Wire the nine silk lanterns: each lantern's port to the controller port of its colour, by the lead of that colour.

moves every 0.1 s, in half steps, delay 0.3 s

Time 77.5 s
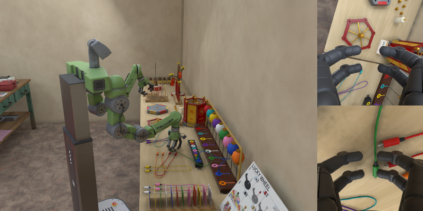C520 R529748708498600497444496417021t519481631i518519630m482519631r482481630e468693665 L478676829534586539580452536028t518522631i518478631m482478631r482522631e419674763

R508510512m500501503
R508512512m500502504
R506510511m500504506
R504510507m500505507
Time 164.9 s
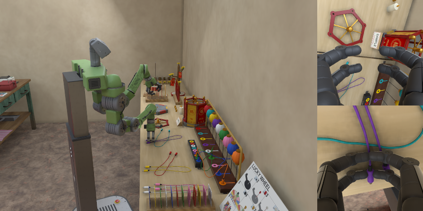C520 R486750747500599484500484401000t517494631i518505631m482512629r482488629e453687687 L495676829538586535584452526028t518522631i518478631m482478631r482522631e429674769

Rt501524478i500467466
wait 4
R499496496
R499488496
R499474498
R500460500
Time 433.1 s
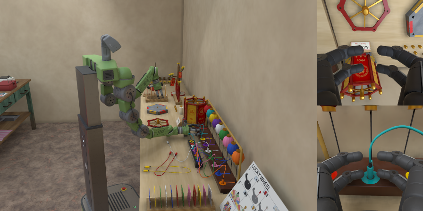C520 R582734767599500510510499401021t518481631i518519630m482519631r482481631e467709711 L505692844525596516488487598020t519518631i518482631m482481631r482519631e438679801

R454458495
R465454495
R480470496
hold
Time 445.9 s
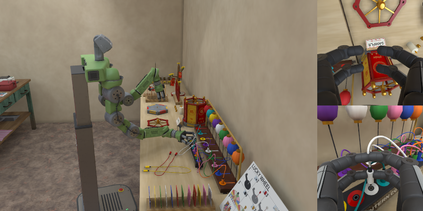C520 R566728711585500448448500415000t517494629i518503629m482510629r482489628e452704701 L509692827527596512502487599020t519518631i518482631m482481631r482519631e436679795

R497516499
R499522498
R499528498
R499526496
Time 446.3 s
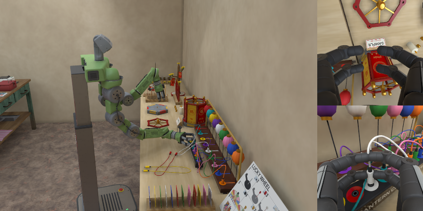C520 R565730711585500448448500415000t517494629i518503629m482510629r482489628e452705701 L509692827527596512502487599020t519518631i518482631m482481631r482519631e436679795

hold
R499518496
hold
hold
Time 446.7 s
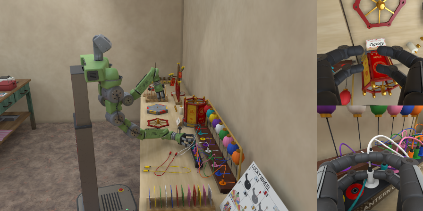C520 R565732711585500448448501415000t517494629i518503629m482511628r482490628e454705702 L508692827527595512502487599020t519518631i518482631m482481631r482519631e436679795

R499512496
R499506496
R499502496
R499496496
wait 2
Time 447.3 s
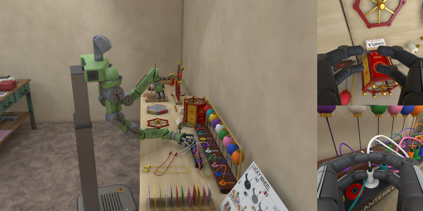C520 R565732711585500448448500415000t517494629i518503629m482511628r482489628e453705702 L509692827527596512502487599020t519518631i518482631m482481631r482519631e436679795

R499500498
R499502498
R499504498
hold
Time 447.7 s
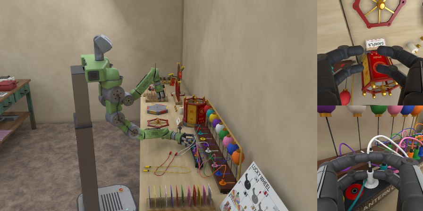C520 R565732711585501448448500415000t517494629i518503629m482511628r482489628e452705702 L509692827527596512502487599020t519518631i518482631m482481631r482519631e436679795

hold
R499500498
hold
hold
hold
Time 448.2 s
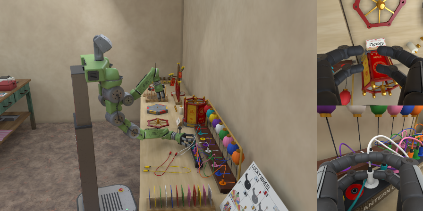C520 R565732711585500448448500415000t517494629i518503629m482511628r482489628e453705702 L509692827527596512502487599020t519518631i518482631m482481631r482519631e436679795

R499498498
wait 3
Rt501520483i500470472m500469475r500531475
Rt501513489i500480482m500477484r500523484
Rt501498498i500500497m500494497r500506497
Rt500488502i500514501m500507502r500493502
Rt500487503i500517502m500508502r500492502
Rt500489502i500517503m500509502r500492502
Rt500497500i500507501m500505501
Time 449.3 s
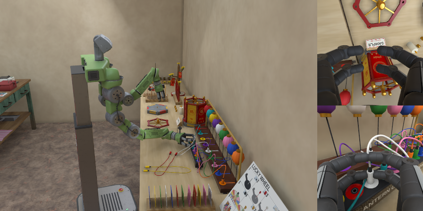C520 R565732711585501448448500415000t518493629i518503628m482511629r482489629e453705702 L509692827527596512502487599020t519518631i518482631m482481631r482519631e436679795

R497500499i500501500m500501500r500499500
R494500502i500498500
R484498508
R472498516m500499500
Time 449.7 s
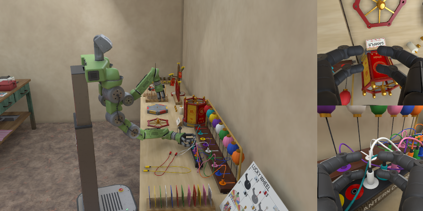C520 R565732711585500448448500415024t518480631i518520630m482519631r482481631e453705702 L509692827527596512502487599020t519518631i518482631m482481631r482519631e436679795

R459494522
R450488528
R449478530
R453470529
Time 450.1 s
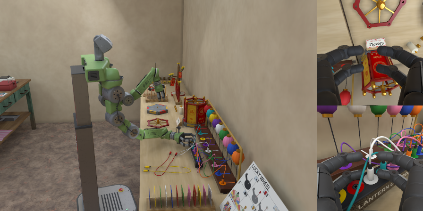C520 R562732713585500448448500415022t518481631i518519630m482519631r482481631e451705701 L509692827527596512502487599020t519518631i518482631m482481631r482519631e436679795

R462458524
R472456516
R484472508
hold
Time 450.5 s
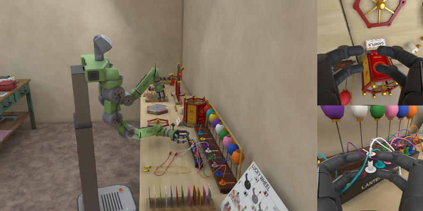C520 R552728719585501448448500415022t518481631i518519630m482519631r482481631e445706700 L509692827527596512502487599020t519518631i518482631m482481631r482519631e436679795

Rr500501500
hold
Rt500497500i500504500m500504500r500497500
Rt500491500i500509500m500509500r500489500
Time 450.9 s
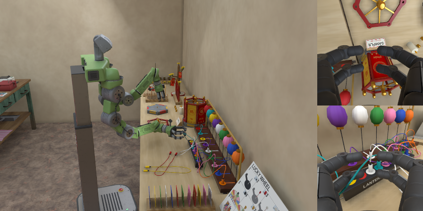C520 R548722721585501448448500415022t518481631i518519630m482519631r482481631e443705699 L509692827527596512502487599020t519518631i518482631m482481631r482519631e436679795

Rt500487501i500514502m500514502r500482501
Rt500486506i500515507m500516507r500477507
Rt500490507i500511507m500511507r500480507
Rr500485506
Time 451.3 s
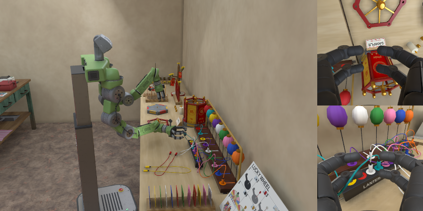C520 R548722721585500448448500415033t518475631i518524631m482524631r482475631e443705699 L509692827527596512502487599020t519518631i518482631m482481631r482519631e436679795

Rr500498502
Rr500507500
R497498499r500510499
R496498501
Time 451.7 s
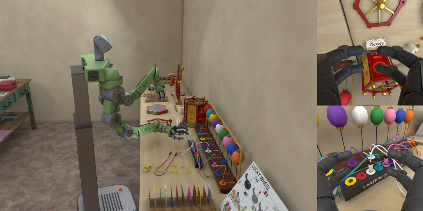C520 R548722721585500448448500415059t518463638i518538638m482538638r482452639e443705699 L509692827527596512502487599020t519518631i518482631m482481631r482519631e436679795

R496498506
R492498509
R490498514
R486498520
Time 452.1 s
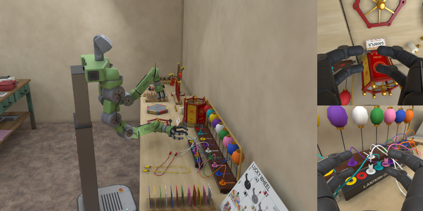C520 R548722722585500448448500415059t518463638i518538638m482538638r482461638e443705699 L509692827527596512502487599020t519518631i518482631m482481631r482519631e436679795

R482498523
R480500528
R478500533
R476498536
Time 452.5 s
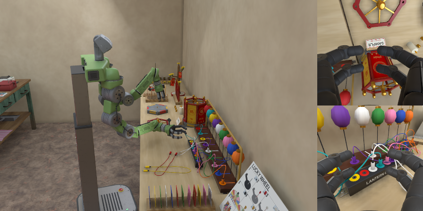C520 R546722725585500448448500415059t518463638i518538638m482538638r482462638e443705701 L509692827527596512502487599020t519518631i518482631m482481631r482519631e436679795

R476498536
R479500531
R483498525
R489498512
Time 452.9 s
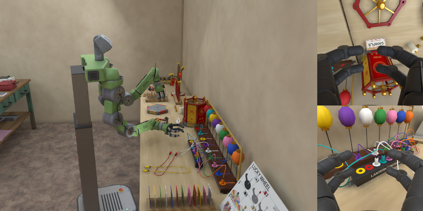C520 R541722733585500448448500415059t518463638i518538638m482538638r482462638e443704704 L509692827527596512502487599020t519518631i518482631m482481631r482519631e436679795

hold
hold
hold
hold
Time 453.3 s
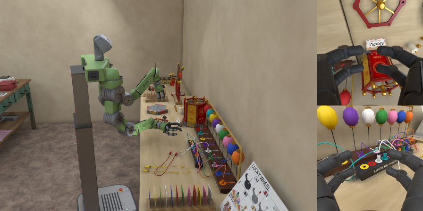C520 R538722737585500448448500415059t518463638i518538638m482538638r482462638e443704707 L509692827527596512502487599020t519518631i518482631m482481631r482519631e436679795

R499488484508506504500t500502498i500496496m500497496r500504496
R498478465516516509500t500508493i500491493m500491493r500509493
R497478442525526519500t500511493i500488493m500488493r500512493
R494484420536536526500i500490496m500490496r500511496
R488492403545544531500t500505499m500493499r500506499
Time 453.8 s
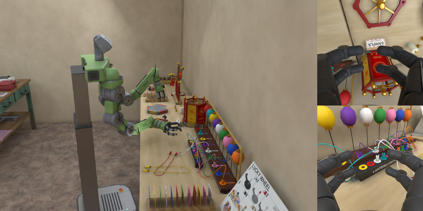C520 R538720735584504445445502416055t518464637i518535636m482535636r482465636e443703707 L509692827527596512502487599020t519518631i518482631m482481631r482519631e436679795

R480498393552552535500i500496500r500504500
R473504397554556534500t500503500m500498500
R470510407553558532500t500504499i500499499m500499499
R470516417555558532500t500502500i500499500m500499500
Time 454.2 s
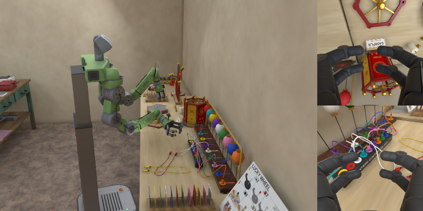C520 R536719717562537431423509436033t518474631i518524630m482524631r482476631e445700704 L509692827527596512502487599020t519518631i518482631m482481631r482519631e436679795

R469520428557558529500
R474524441557558525500
R482526453558556522500
R494530464563554517500
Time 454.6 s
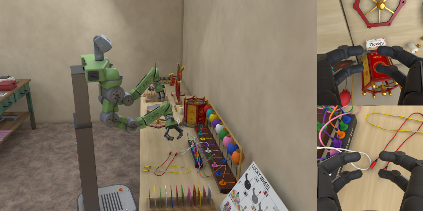C520 R529723698520575437403506476028t518478631i518522630m482522631r482478631e451694700 L509692827527596512502487599020t519518631i518482631m482481631r482519631e436679795

R502534474563550512500
R512538485557540506500
R517540494549530500500
R511538496529518498500
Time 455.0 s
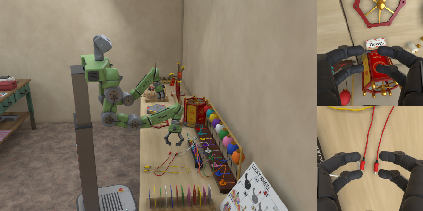C520 R526730690487596475402491517028t518478631i518522631m482522631r482478631e459686692 L509692827527596512502487599020t519518631i518482631m482481631r482519631e436679795

R501534496
R497522497
hold
hold
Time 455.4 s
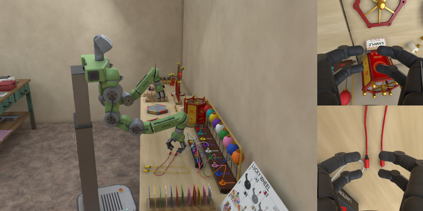C520 R529738689483598506407482532028t518478631i518522631m482522631r482478631e463691685 L509692827527596512502487599020t519518631i518482631m482481631r482519631e436679795

hold
R499516504500504500500
R501532510500508500500e501516502
R501536508e499512503
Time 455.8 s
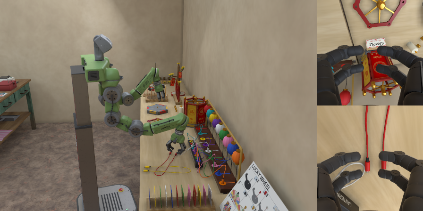C520 R528740689483598506407482531028t518478631i518522631m482522631r482478631e463694685 L509692827527596512502487599020t519518631i518482631m482481631r482519631e436679795

R501532502e498508501
R498526501
R498518501
hold
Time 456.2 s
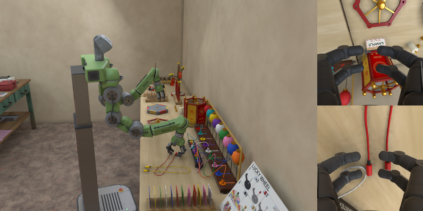C520 R529747690483598506408482535028t518478631i518522631m482522631r482478631e463696685 L509692827527596512502487599020t519518631i518482631m482481631r482519631e436679795

R496504499
hold
hold
Rt500504500i500495500m500495500r500504501
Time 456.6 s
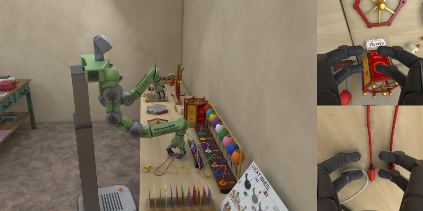C520 R529750690484598506408483535028t518478631i518522631m482522631r482479629e463697685 L509692827527596512502487599020t519518631i518482631m482481631r482519631e436679795

hold
Rt500504500i500495500m500495500
Rt500503500i500495500m500495500r500504501
Rt500503500i500495500m500495500r500504501
Rt500503500i500495500m500495500r500504501
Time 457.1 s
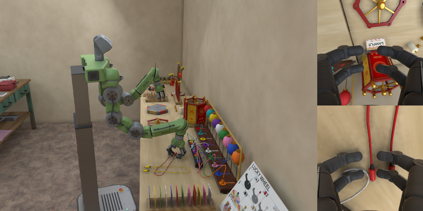C520 R529750690484599506408483535021t518481631i518518631m482518631r482481630e462698685 L509692827527596512502487599020t519518631i518482631m482481631r482519631e436679795

Rt500504500i500495500m500501500r500504501
Rt500504500i500495500r500504501
Rt500504500i500495500r500504501
Rt500504500i500495500r500505501
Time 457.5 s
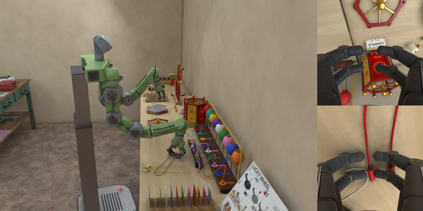C520 R529750690484599506408483535013t518484631i518513631m482514631r482485630e462698685 L509692827527596512502487599020t519518631i518482631m482481631r482519631e436679795

Rt500504499i500495500r500505500
Rt500504500i500495500r500505500
Rt500504500i500495500r500505500
Rt500504500i500495500r500501500
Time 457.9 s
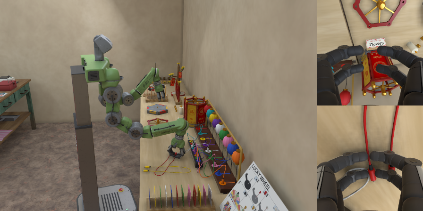C520 R529750690484599506408483535001t518490631i518506631m482516631r482489631e462698685 L509692827527596512502487599020t519518631i518482631m482481631r482519631e436679795

Rt500506499i500495499r500499500
Rt500505495i500491494m500492496r500507496
Rt500508493i500488491m500489494r500511494
Rt500507495i500489493m500491496r500510496
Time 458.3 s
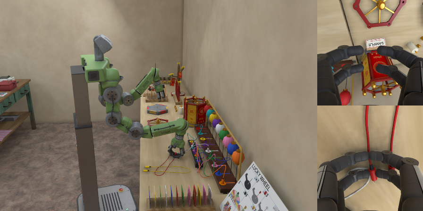C520 R529750690484599506408483535000t518492633i518505633m482517631r482491631e462698685 L509692827527596512502487599020t519518631i518482631m482481631r482519631e436679795

Rt500508495i500489493m500491496r500511495
Ri500488492m500490495r500511494
Rt500509494i500487491m500489495r500512494
Ri500486490m500488494r500512493
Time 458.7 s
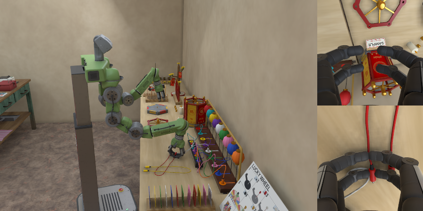C520 R529750690484598506408483535000t518492632i518504632m482515630r482492631e462698685 L509692827527596512502487599020t519518631i518482631m482481631r482519631e436679795

Rt500510493i500485490r500513493
Ri500485489m500487493r500514492
Rt500511492i500484488m500486492r500515491
Ri500483488m500485492
R498498501t500512491i500482487m500484491r500516490
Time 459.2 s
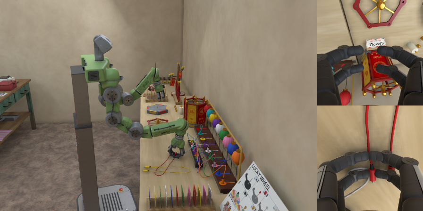C520 R529750690484598506408483535000t518492632i518504632m482515631r482492631e462698685 L509692827527596512502487599020t519518631i518482631m482481631r482519631e436679795

R498494501r500517490
R497482499t500513491i500481486m500483491r500518489
R496468499t500513490i500480485m500483490r500519488
R498454501t501514490i500480484m500482489r500519487
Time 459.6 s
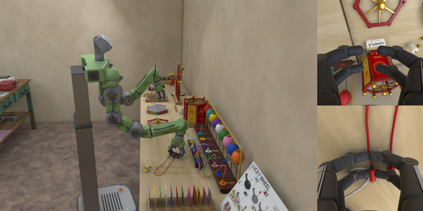C520 R529750690484598506408482535000t518492632i518504632m482515631r482492631e462697685 L509692827527596512502487599020t519518631i518482631m482481631r482519631e436679795

R498444501t501514489i500479483m500481488r500520485
R498452501t500515489i500478483m500480488
R497476499i500477482m500480487r500521484
Rt500515488i500477481m500479486r500522484
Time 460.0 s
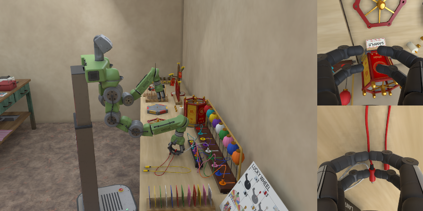C520 R529742690484598506408483535000t518492632i518504632m482515631r482492631e463694685 L509692827527596512502487599020t519518631i518482631m482481631r482519631e436679795

Rt500516487i500476480m500478486r500523483
Rm500478485
Rt500517487i500475479m500477485r500524482
R498498501t500517486i500474478m500476484r500524481
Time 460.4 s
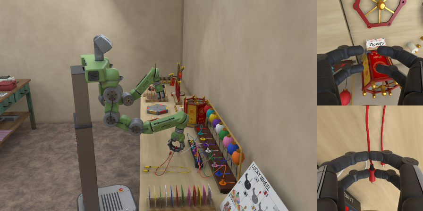C520 R529738690484598506408483535000t518493632i518504632m482515631r482492631e463690685 L509692827527596512502487599020t519518631i518482631m482481631r482519631e436679795

Ri500473477m500476483r500525480
R498500501t500518485m500475482r500526479
R498500501t500519485i500472476
Rt500519484i500472475m500474481r500527478
Ri500471474m500473481r500528477
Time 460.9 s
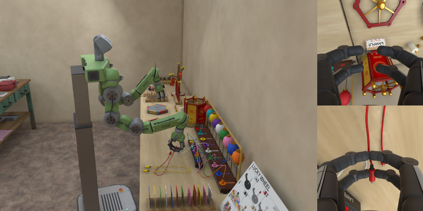C520 R529738690484598506408482535000t518493632i518504632m482514630r482492631e463690685 L509692827527596512502487599020t519518631i518482631m482481631r482519631e436679795

Rt500520483i500470473m500473480e496484499
R492496496499502498500i500470472m500472479r500529476e489482499
R488494489496502495500t500521482i500469471r500529475
R482498483494502489500m500471478r500530475
R478508478493502486500t500521481i500468470m500470477r500530474e455520498 Le503504501
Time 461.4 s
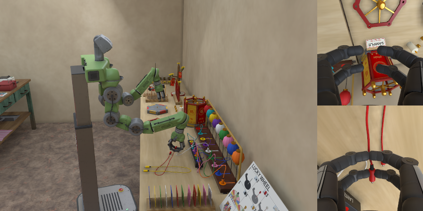C520 R529738690483598506408482535000t518493632i518505632m482514630r482492631e463690685 L509692827527596512502487599020t519518631i518482631m482481631r482519631e436679795

R482524479494500481500t500522481i500468469m500470476r500530473e449530499
R488540483494498481500t500522480i500467468m500469475r500531472
R490542491496498489500i500467467
R497536497t500523479i500466466m500468474r500532471
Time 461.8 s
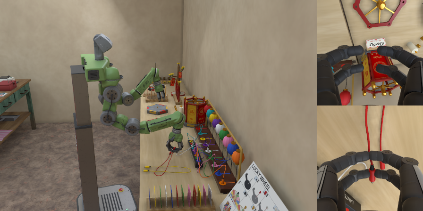C520 R526738688489599504408488536000t518493632i518505632m482515630r482492631e456691685 L509692827527596512502487599020t519518631i518482631m482481631r482519631e436679795

R497522499499500498500m500468473r500532470
Rt500523478i500466464m500467472r500533469
Rt500524478i500465464
Rt500524477i500465463m500466471r500533468
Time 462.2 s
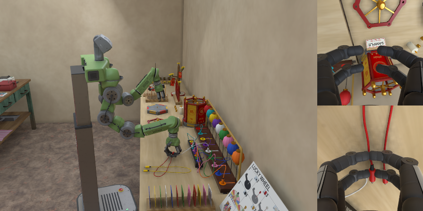C520 R525747685499600500407499536000t518493632i518505632m482515630r482492631e449697684 L509692827527596512502487599020t519518631i518482631m482481631r482519631e436680795

Ri500465462r500534467
hold
hold
hold
